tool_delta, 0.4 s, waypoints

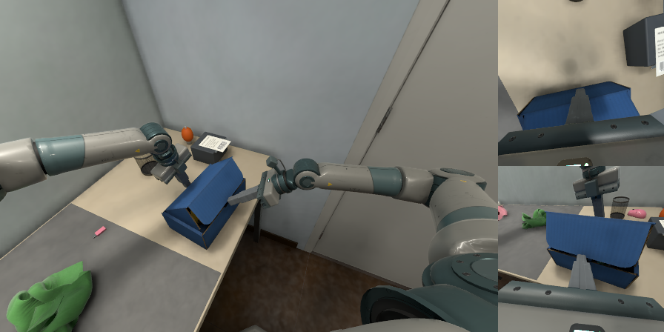R -55 556 394, -84 55 4, 18 22 96, 0. L -236 592 494, 9 98 18, 48 -20 85, 0. Base. Camera 694, 0 71 71, 100 0 0

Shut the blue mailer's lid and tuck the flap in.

R503491477500497501500 L505503489500500500501 B500500500
